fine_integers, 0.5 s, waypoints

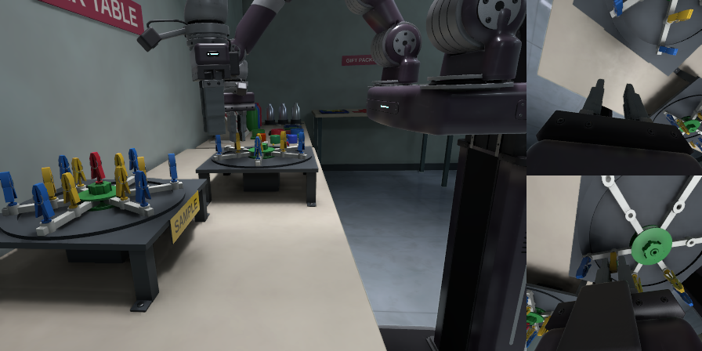R 498 -130 160, 1 1 -100, -86 -51 -1, 17. L 474 233 234, -1 0 -100, 37 -93 0, 36. Base. Camera 347 750 291, 9 -96 -27, -100 -8 -3
49823,-13011,16049,-27244,15435,-107,1687,47393,23348,23383,30838,5967,-116,3641,0,0,0

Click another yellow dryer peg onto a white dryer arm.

49883,-13007,16744,-27244,15435,-111,3372,47339,23347,23367,30836,5967,-115,3641,10,9,-1
